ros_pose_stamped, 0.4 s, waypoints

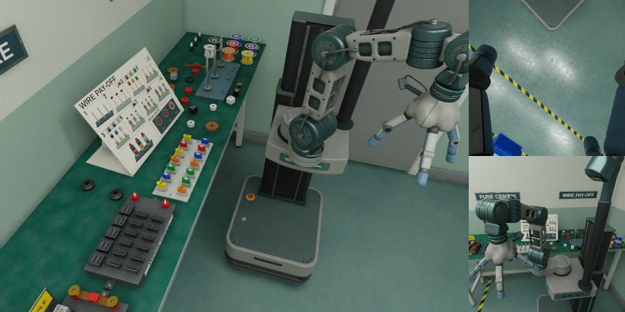R 362 273 335, 0 0 -100, 0 100 0, 160, tips 0 -93 158, 124 0 138, 0 93 158, -124 0 138. Base. Camera 1056 -24 869, -70 -15 -70, -26 96 5
pose: {position: {x: 0.3623, y: 0.2733, z: 0.3354}, orientation: {x: 0.000, y: 1.000, z: -0.001, w: 0.000}}
gripper: {position: 0.1604}
thumb: {thumb_x: 0.0000, thumb_y: -0.0933, thumb_z: 0.1576}
index: {index_x: 0.1240, index_y: 0.0000, index_z: 0.1382}
middle: {middle_x: 0.0000, middle_y: 0.0931, middle_z: 0.1576}
ring: {ring_x: -0.1240, ring_y: 0.0000, ring_z: 0.1382}
base: {forward: 0.0000, left: 0.0000, turn_left: 0.000}

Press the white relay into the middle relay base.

pose: {position: {x: 0.3620, y: 0.2731, z: 0.3355}, orientation: {x: 0.000, y: 1.000, z: 0.000, w: 0.000}}
index: {index_x: 0.1241, index_y: 0.0000, index_z: 0.1376}
ring: {ring_x: -0.1241, ring_y: 0.0000, ring_z: 0.1376}
base: {forward: -0.0320, left: 0.0003, turn_left: -0.013}
